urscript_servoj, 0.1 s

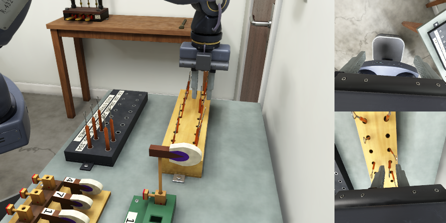R joints 32 34 6 67 -22 71 117, 494 -502 98, -1 1 -100, 65 -76 -1, 24. L joints -42 24 2 83 -15 88 46, 377 -5 286, 0 0 -100, 0 -100 0, 110. Torso joints 468. Camera 23 -953 417, 54 68 -50, 78 -63 0
servoj([0.5648, 0.5962, 0.0995, 1.1712, -0.3818, 1.2359, 2.0432]) # right
rq_move(199) # right
servoj([-0.7394, 0.4125, 0.0278, 1.4460, -0.2613, 1.5331, 0.8089]) # left
rq_move(0) # left
set_torso([0.468])

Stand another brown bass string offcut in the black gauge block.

servoj([0.5716, 0.6205, 0.0892, 1.2041, -0.3850, 1.1709, 2.0489]) # right
